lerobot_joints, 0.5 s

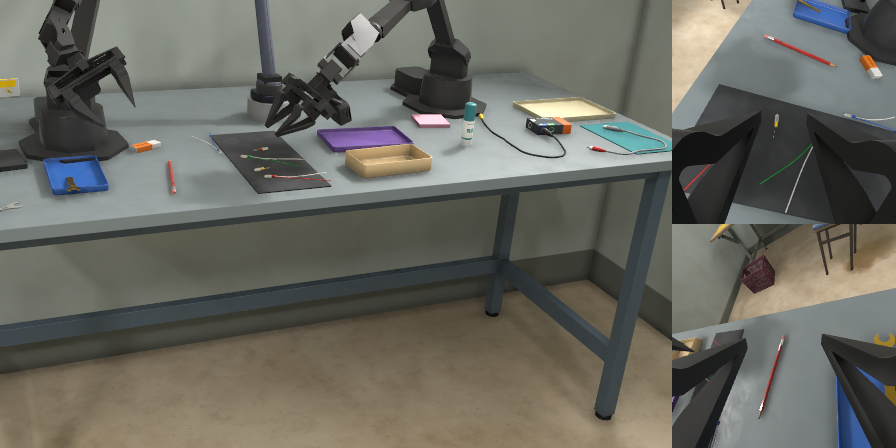R joints -30 -50 161 61 50 124, 287 -443 920, 73 35 -58, 8 -89 -44, 66. L joints 60 41 66 40 38 132, 319 -135 868, -3 -73 -68, -99 -6 11, 40. Camera 1806 -864 1416, -78 46 -41, 48 87 6
{"right_j1.pos": -29.7, "right_j2.pos": -49.8, "right_j3.pos": 161.0, "right_j4.pos": 60.7, "right_j5.pos": 49.9, "right_j6.pos": 124.0, "right_grip.pos": 100, "left_j1.pos": 59.8, "left_j2.pos": 40.9, "left_j3.pos": 66.3, "left_j4.pos": 40.1, "left_j5.pos": 37.9, "left_j6.pos": 131.6, "left_grip.pos": 61}

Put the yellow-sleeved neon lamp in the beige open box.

{"right_j1.pos": -29.7, "right_j2.pos": -49.8, "right_j3.pos": 161.0, "right_j4.pos": 60.7, "right_j5.pos": 49.9, "right_j6.pos": 124.0, "right_grip.pos": 100, "left_j1.pos": 62.6, "left_j2.pos": 49.9, "left_j3.pos": 50.4, "left_j4.pos": 23.7, "left_j5.pos": 44.2, "left_j6.pos": 143.2, "left_grip.pos": 57}
